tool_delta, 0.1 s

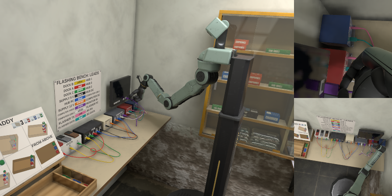R -110 648 1884, -79 52 -32, 31 79 53, 0, tips 22 45 129, 25 63 131, 8 54 78, -14 51 70. Base. Camera 817, 2 31 95, 100 -7 0

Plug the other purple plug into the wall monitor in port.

R502500501500500500500t501506497i501494496m500500499r500501499 B500500500
